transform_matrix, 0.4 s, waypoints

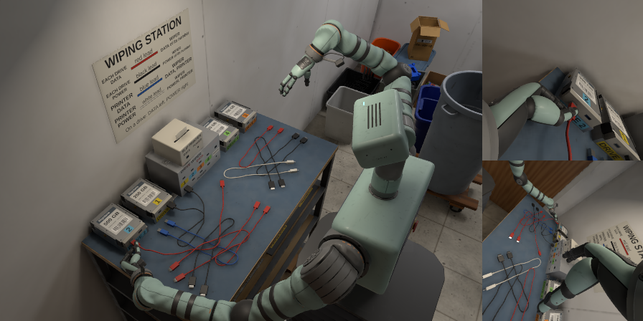R 418 -308 364, 16 -8 -98, 42 91 0, 81, tips 13 -10 103, 18 89 104, 3 90 105. L 632 321 32, 46 -88 -12, -82 -47 34, 0, tips 28 -34 103, 14 -40 104, 6 -38 53. Base. Camera -30 704 1132, 39 -58 -71, -84 -55 0
right matrix: -0.893 0.420 0.162 0.418 0.413 0.907 -0.076 -0.308 -0.179 -0.001 -0.984 0.364; gripper: 0.081; thumb: 0.013 -0.010 0.103; index: 0.018 0.089 0.104; middle: 0.003 0.090 0.105
left matrix: 0.350 -0.815 0.461 0.632 0.060 -0.472 -0.880 0.321 0.935 0.336 -0.116 0.032; gripper: 0.000; thumb: 0.028 -0.034 0.103; index: 0.014 -0.040 0.104; middle: 0.006 -0.038 0.053
base: 0.000 0.000 0.000

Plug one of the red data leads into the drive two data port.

right matrix: -0.893 0.422 0.157 0.420 0.414 0.907 -0.077 -0.309 -0.175 -0.004 -0.985 0.363
left matrix: 0.332 -0.783 0.527 0.636 0.092 -0.529 -0.844 0.318 0.939 0.328 -0.104 0.032; thumb: 0.015 -0.047 0.099; index: 0.017 -0.028 0.098
